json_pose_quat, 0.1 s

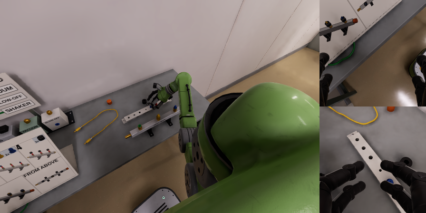R 546 -321 109, 43 54 -72, 78 -63 -1, 23, tips 18 -20 147, 18 20 147, -18 20 146, -18 -20 147. L 347 430 109, 50 -35 -79, -73 -66 -18, 126, tips 18 74 147, 18 -74 147, -18 -74 147, -18 74 147. Base. Head -37 52. Camera 93 -46 747, 49 -37 -79, -60 -80 0
{"right": {"position": [0.546, -0.321, 0.109], "rotation": [0.165, -0.839, -0.397, -0.333], "gripper": 0.023, "thumb": [0.018, -0.020, 0.147], "index": [0.018, 0.020, 0.147], "middle": [-0.018, 0.020, 0.146], "ring": [-0.018, -0.020, 0.147]}, "left": {"position": [0.347, 0.430, 0.109], "rotation": [0.049, 0.852, -0.411, 0.320], "gripper": 0.126, "thumb": [0.018, 0.074, 0.147], "index": [0.018, -0.074, 0.147], "middle": [-0.018, -0.074, 0.147], "ring": [-0.018, 0.074, 0.147]}, "base": [0.000, 0.000, 0.000], "head": [-0.648, 0.905]}

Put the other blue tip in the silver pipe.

{"right": {"position": [0.581, -0.333, 0.079], "rotation": [0.151, -0.848, -0.378, -0.339], "index": [0.018, 0.020, 0.146], "middle": [-0.018, 0.019, 0.146], "ring": [-0.018, -0.019, 0.146]}, "left": {"position": [0.347, 0.431, 0.109]}}
